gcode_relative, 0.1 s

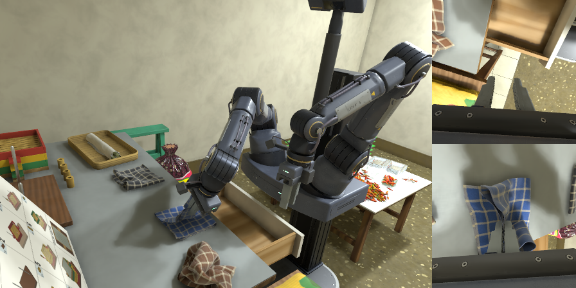R 568 38 844, 6 -49 -87, -2 -87 49, 2. L 388 241 932, 9 0 -100, -98 -18 -9, 30. Base. Camera 997 675 1390, -57 -72 -39, -80 59 7

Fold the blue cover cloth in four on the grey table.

T1 G91 G1 X0.2 Y2.4 Z-7.1 A-2.1 B-0.3 C-0.1 S0.0
